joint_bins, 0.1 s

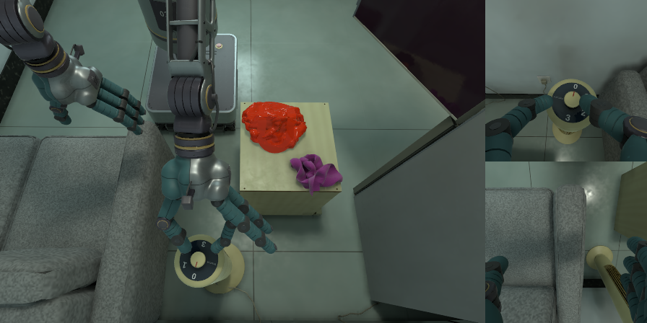R joints -19 46 -19 94 -9 44 -79, 724 -145 842, 0 0 -100, 0 100 0, 202, tips 0 -119 232, 37 116 235, 0 116 235, -37 116 235. L joints -9 61 -18 66 -19 8 106, 1107 205 891, 72 0 -69, 1 -100 0, 46, tips 0 38 232, 37 -164 206, 0 -36 235, -37 -164 207. Torso joints 18. Camera 1172 301 1550, -39 0 -92, 0 100 1

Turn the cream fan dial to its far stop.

128 128 128 128 128 128 128 255 128 128 128 128 128 128 128 128 128 128 128 128 116 136 110 124 136 130 143 58 128 128 128 128 128 128 128 128 128 128 128 128 128
